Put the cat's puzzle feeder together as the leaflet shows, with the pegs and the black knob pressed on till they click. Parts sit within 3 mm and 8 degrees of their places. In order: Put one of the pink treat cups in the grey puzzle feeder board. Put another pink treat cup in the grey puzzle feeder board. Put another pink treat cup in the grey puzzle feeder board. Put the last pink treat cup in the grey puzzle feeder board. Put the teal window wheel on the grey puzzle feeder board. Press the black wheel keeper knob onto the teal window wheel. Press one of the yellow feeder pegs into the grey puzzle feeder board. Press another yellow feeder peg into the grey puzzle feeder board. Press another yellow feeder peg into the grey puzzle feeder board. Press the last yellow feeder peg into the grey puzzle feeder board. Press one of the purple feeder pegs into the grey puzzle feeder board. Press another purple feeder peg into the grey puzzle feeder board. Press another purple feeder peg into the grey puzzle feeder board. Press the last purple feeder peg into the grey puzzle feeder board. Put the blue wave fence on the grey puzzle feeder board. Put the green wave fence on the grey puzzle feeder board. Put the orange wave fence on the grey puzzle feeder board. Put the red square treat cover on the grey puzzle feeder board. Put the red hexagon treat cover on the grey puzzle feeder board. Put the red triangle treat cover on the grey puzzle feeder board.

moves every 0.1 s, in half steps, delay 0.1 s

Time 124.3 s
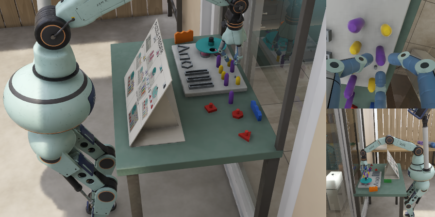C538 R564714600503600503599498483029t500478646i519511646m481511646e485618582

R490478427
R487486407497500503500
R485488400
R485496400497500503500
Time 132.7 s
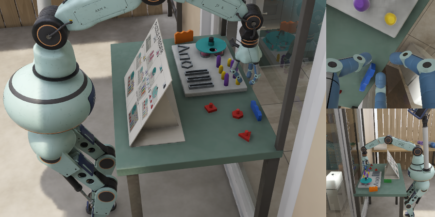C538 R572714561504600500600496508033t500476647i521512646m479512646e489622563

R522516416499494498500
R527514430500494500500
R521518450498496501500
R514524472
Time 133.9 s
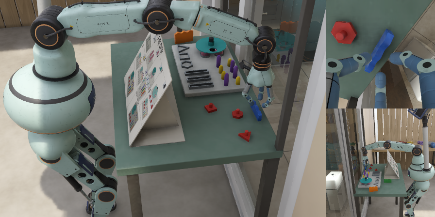C538 R579722539504600500599496514033t500476647i521512646m479512646e493641552

R500524500t500505500i496498500m504498500
R500520500
R500514500t500505500i496498500m504498500
R500508500t500505500i496498500m504497500
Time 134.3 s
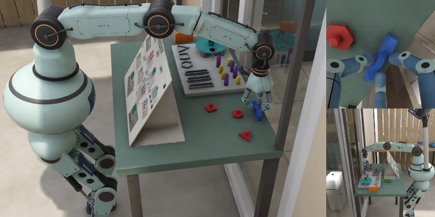C538 R579728538504600500599496514027t500479647i519511646m482511646e494644551

Rt500505500i496498500m504497500
Rt500505500i496497500m504497500
Rt500500499i496497500m500499500
Ri495497500m499500500
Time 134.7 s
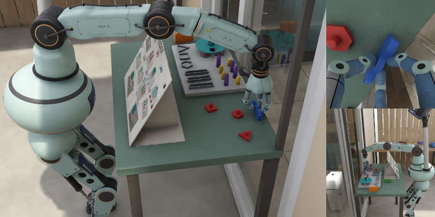C538 R579729538504600500599496514018t500484647i515509647m485509647e494645551

Rt500500499i495496499
R499498503t500502500i498498499m502499499
R494482506500496500500t500507497i494495496m509495496
R488466515500490500500t500512494i488492492m515492492
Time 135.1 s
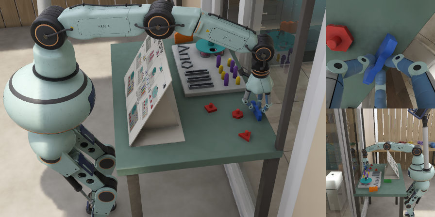C538 R579729539504600500599496514017t500482647i512507647m485509647e494644552

R476462529498480501500t500514493i485490490m515491491
R464466542497470503500i488490492m509491494
R457468547497466503500t500514494i492490494m505492497
R455474549497464503500t500513494m504491497
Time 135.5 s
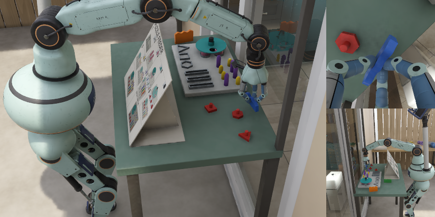C538 R574722545503600499596497528008t500484646i507507644m493507643e491629555

R455476549497464503500i489491492m509492493
R458476550498464505500
R458474550498464505500
R458472550498464505500
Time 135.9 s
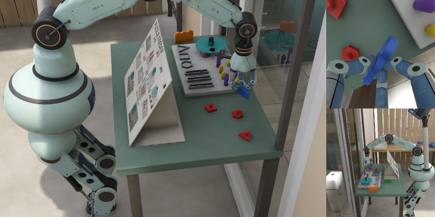C538 R564716556502600497584500554007t500484646i506507644m493507644e486615562

R457470548498464505500
R455470549499464504500
R456472551499464504500
R458474550498464505500
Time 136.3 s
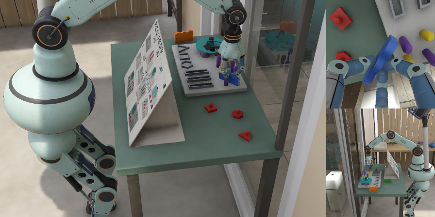C538 R555710567500600496566503575007t500484646i506507644m493507643e480604567

R458480550498466505500
R458486550499464504500
R458494550500464506500i491491493m508492494
R457504548500466506500
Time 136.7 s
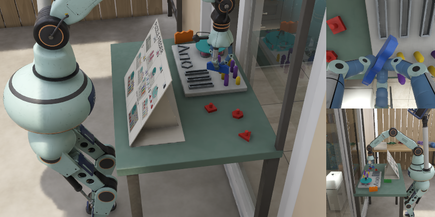C538 R545705578499600495543506590007t500484646i506507644m493507643e474596573

R460512550500464506500
R462518549500464506500
R460524550500464506500
R459530546500466506500
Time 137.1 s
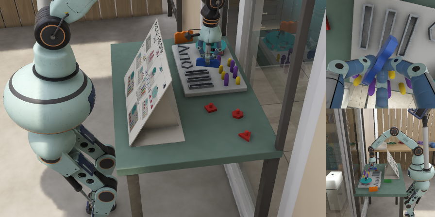C538 R536708589496600493516507598007t500484646i506507644m493507643e471594578

R464532542499470504500
R472532535501474504500
R479532524501482504500
R487528513501490502500
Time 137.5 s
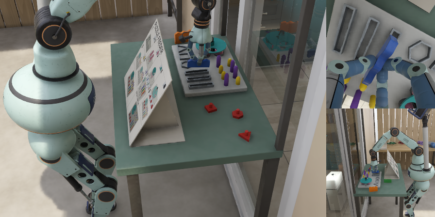C538 R528715598494599492492507599007t500484646i506507644m493507643e471595584

R496518506
hold
hold
hold
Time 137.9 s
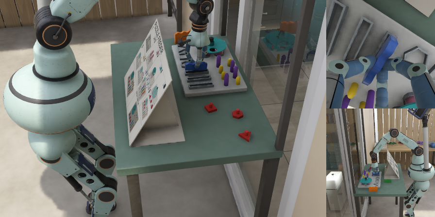C538 R527719600493599492488507599007t500484646i506507644m493507643e472597585

R500506500496498501500
R501512502494496502500
R503512503496498501500
R505508502
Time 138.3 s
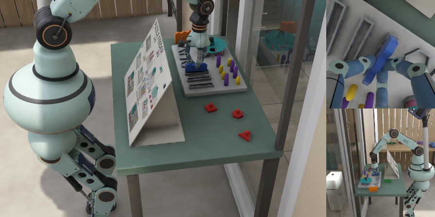C538 R527720600492599489486509599007t500484646i506507644m493507643e473598586

R507508502
R504510501499500498500
R499514498501500489500
R494516500501500485500
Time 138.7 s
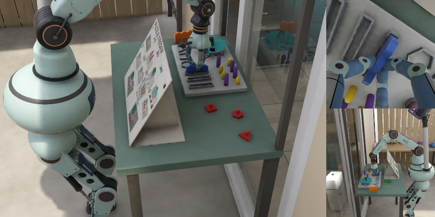C538 R528723601494599489486510599007t500484646i506507644m494507643e474600587

R494510500501500489500i491489493
hold
hold
hold
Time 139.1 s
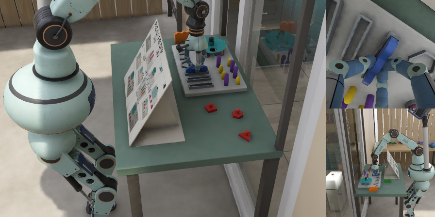C538 R527724601500599489487511599007t500484646i506507644m493507643e473598587

Rt500507497i496495497m504496497
Rt500501500i499500500m501500500
Rt500498500i502501500m498501500
Rt500496500i504502500m496502500
Rt500493500i510504501m492503501
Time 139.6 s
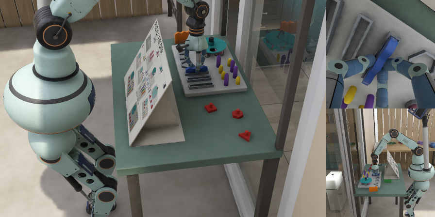C538 R527724601500599489487511599011t500482647i507508644m492508644e473598587

Rt500493499i513504501m489504502
Rt500497500i509503502
Ri505501501m495501502
Rt500501500i502500501m497500501
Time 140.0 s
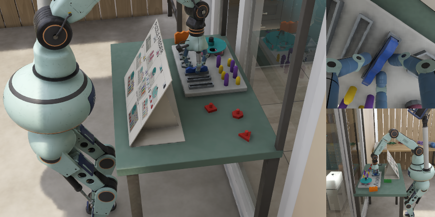C538 R527724601500599489487511599029t500475646i518512646m482512645e473599587

Rt500501500i502500501m498500501
hold
Rm498501501
hold
R500490500m498501501
R500470500m497501501
R490460514502500499500m499500500
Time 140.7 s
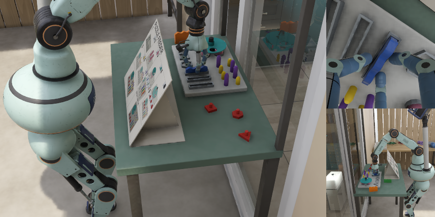C538 R527724601500599489487511599031t500477647i520512647m480512647e472598587

R472468537503502501500
R456482557503504501500m501500500
R443496574504504501500
R433502582504504501500
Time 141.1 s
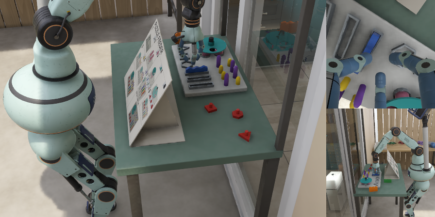C538 R522717608500600491488509599031t500477647i520512647m479512647e467593589

R427502584504504501500
R421500571504502501500
R408498553506502500500
R405494526507502502500
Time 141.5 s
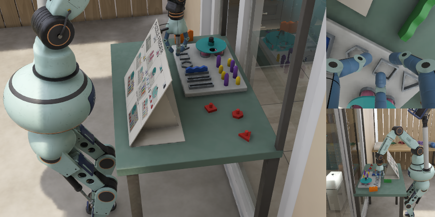C538 R506717626500600494491506599031t500477647i520512647m479512647e460589597

R413492500507500502500
R436502486506498500500
R461514486504498501500
R482518491
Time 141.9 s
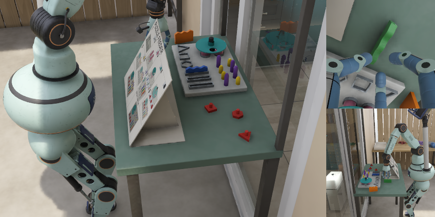C538 R488717628501600498491502600031t500477646i520512647m480512647e452583596

hold
hold
hold
R500516500
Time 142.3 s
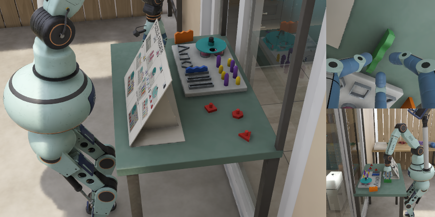C538 R485719627500600499491501600031t500477646i520512647m480512647e452583597

R501530502
R501532502
R500526500t500505500i496497500m505497500
R500520500
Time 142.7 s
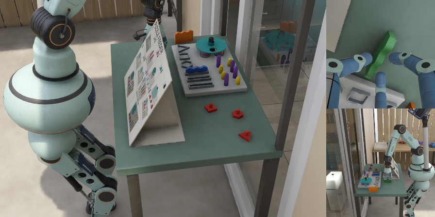C538 R486724627500600499491501600031t500477646i520512647m480512647e455586599

R500516500t500505500i495497500m505497500
R500510500t500505500i495498500m505497500
Rt500505500i495498500m505497500
Rt500499500i499500500m505497500
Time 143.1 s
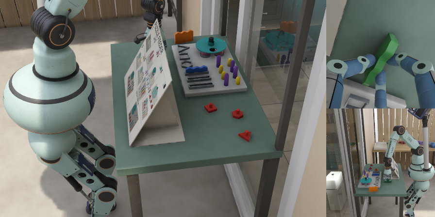C538 R486728627500600499491501600019t500483647i515509647m485509647e456588600

Rm506496499
Rt500499499m506495498
Rt500501499i499499499m502498498
R500496500t500507497i493495496m506496496
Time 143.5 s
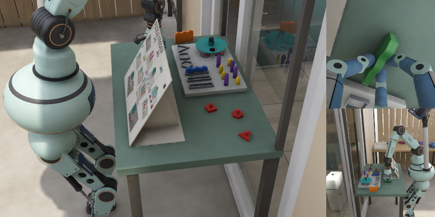C538 R486728627500600499491501600016t500481647i514509647m490507647e456588600

R506478504t500512495i487492493m511492493
R516458509t500515493i485491491m515490490
R543448515496502501500i490492494
R571448516495504504500t500513494i490492494
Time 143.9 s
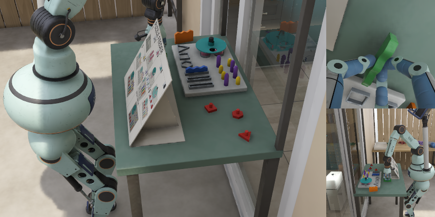C538 R487723628500600499491501600008t500483646i507506644m494506645e455586599

R591464501495502504500
R597482475495500504500
R586488447497498503500
R572484425498498501500
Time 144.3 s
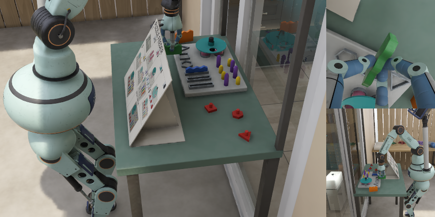C538 R505715627497600495492504600007t500483646i507506644m494506645e459589596

R558478410498498501500
R550472405496498501500
R547480403496498501500
R547494410496496501500
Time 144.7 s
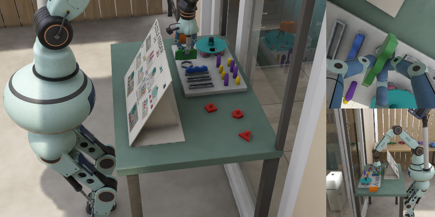C538 R519710608495600494490506599007t500483646i507506644m494506645e464589587

R539516423497496503500
R532534440
R521538463498498501500m511489492
R509532484
